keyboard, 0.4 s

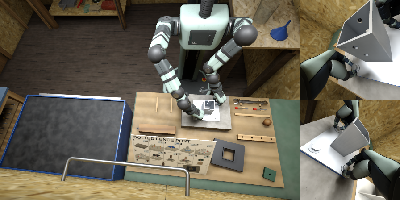R 199 1044 319, -1 100 0, 96 1 -29, 5, tips 12 26 104, 13 51 105, 5 37 61, -8 34 55. L 329 1044 402, 0 100 1, -64 -1 77, 4, tips 9 -27 104, 13 -51 104, 5 -36 57, -8 -34 51. Base. Camera 1136, -8 92 39, 100 9 0

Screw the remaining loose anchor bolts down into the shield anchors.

R> f1 e44 x5 thumb 0 4 -2 index 0 -5 -2 middle 0 0 -2 ring 0 0 -1 L> f1 w1 e44 x4 thumb -1 -2 0 index 0 1 0 middle 0 0 -2 ring 0 -1 -2
